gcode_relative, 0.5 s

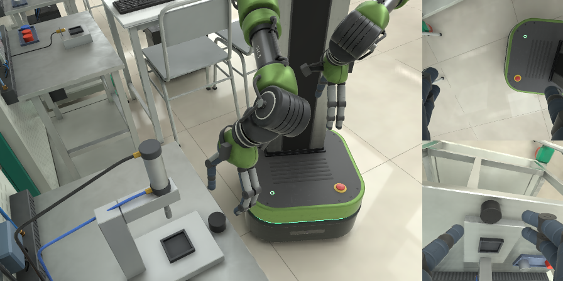R 561 -312 782, 25 -26 -93, 75 66 2, 71, tips 0 -45 145, 12 44 146, -12 44 146. L 301 -35 789, 7 -7 -100, -100 0 -7, 126, tips 0 75 145, 12 -74 147, -12 -74 147. Camera 1024 -308 1364, -74 -4 -67, 3 100 -8

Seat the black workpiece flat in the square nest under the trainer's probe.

T1 G91 G1 X0.1 Y-0.1 Z-10.4 A0.0 B0.0 C0.0 S72.2
T2 G91 G1 X0.2 Y0.4 Z-10.7
